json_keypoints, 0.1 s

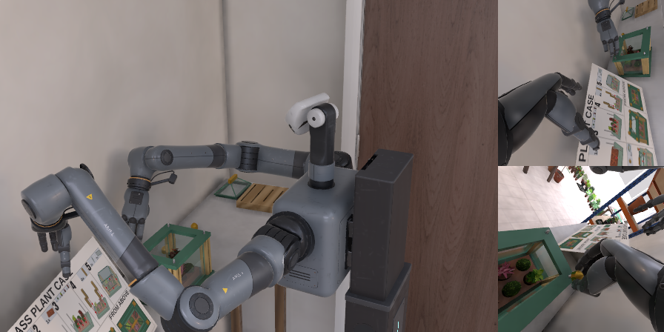R 517 183 195, 18 10 -98, -48 88 0, 17, tips 17 29 124, 25 63 124, 6 61 125, -14 43 56. L 450 501 333, 1 -1 -100, -76 64 -1, 96, tips 17 13 122, 29 -106 123, 6 -107 125, -18 -107 121. Camera -451 1290 1015, 44 -81 -39, -88 -47 -3
{"right": {"points": [495.0, 171.4, 312.8, 525.8, 166.9, 195.4, 508.3, 199.2, 195.3], "thumb": [16.9, 28.9, 123.8], "index": [25.0, 63.1, 124.2], "middle": [5.6, 61.0, 124.8], "ring": [-13.6, 42.9, 56.3]}, "left": {"points": [449.1, 501.7, 452.7, 405.7, 538.3, 332.1, 494.4, 463.5, 333.3], "thumb": [16.9, 12.7, 121.9], "index": [29.1, -106.0, 123.5], "middle": [5.6, -106.9, 124.6], "ring": [-18.0, -107.0, 121.0]}}

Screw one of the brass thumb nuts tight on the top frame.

{"right": {"points": [492.2, 175.5, 307.5, 519.7, 178.5, 190.2, 508.8, 197.7, 190.2], "thumb": [17.8, 40.6, 120.9], "index": [25.0, 58.2, 122.7], "middle": [5.6, 55.0, 122.5], "ring": [-13.4, 42.3, 56.7]}, "left": {"points": [449.2, 500.5, 453.3, 405.8, 537.1, 332.7, 494.4, 462.3, 333.8]}}
